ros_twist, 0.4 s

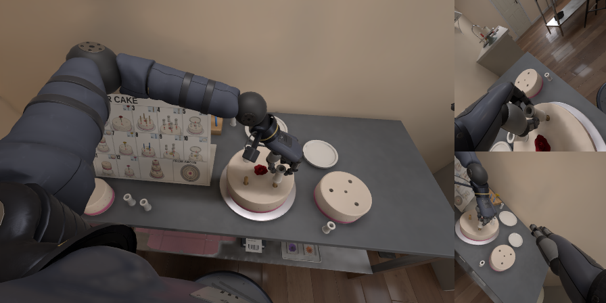R 444 -263 414, 0 1 -100, 83 56 1, 29, tips 55 104 74, 27 143 97, 4 154 102, -18 145 98, -40 123 85. L 458 24 171, 0 -1 -100, -23 97 -1, 12, tips 15 -27 124, 16 -62 126, 7 -45 63, -10 -42 56, -22 -41 51. Base. Head 25 53. Camera 117 31 665, 55 26 -80, 42 -91 0

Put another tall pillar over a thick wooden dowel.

right_twist: {linear: {x: 0.000, y: 0.000, z: 0.000}, angular: {x: 0.00, y: 0.00, z: 0.00}}
right_gripper: {position: 0.030}
right_thumb: {thumb_x: 0.000, thumb_y: 0.000, thumb_z: 0.000}
right_index: {index_x: 0.000, index_y: 0.000, index_z: 0.000}
right_middle: {middle_x: 0.000, middle_y: 0.000, middle_z: 0.000}
right_ring: {ring_x: 0.000, ring_y: 0.000, ring_z: 0.000}
right_little: {little_x: 0.000, little_y: 0.000, little_z: 0.000}
left_twist: {linear: {x: 0.000, y: 0.002, z: -0.069}, angular: {x: 0.00, y: 0.00, z: 0.00}}
left_gripper: {position: 0.000}
left_thumb: {thumb_x: 0.000, thumb_y: 0.000, thumb_z: 0.000}
left_index: {index_x: 0.000, index_y: 0.000, index_z: 0.000}
left_middle: {middle_x: 0.000, middle_y: 0.000, middle_z: 0.000}
left_ring: {ring_x: 0.000, ring_y: 0.000, ring_z: 0.000}
left_little: {little_x: 0.000, little_y: 0.000, little_z: 0.000}
cmd_vel: {linear: {x: 0.000, y: 0.000}, angular: {z: 0.000}}
head: {pan: 0.00, tilt: 0.00}
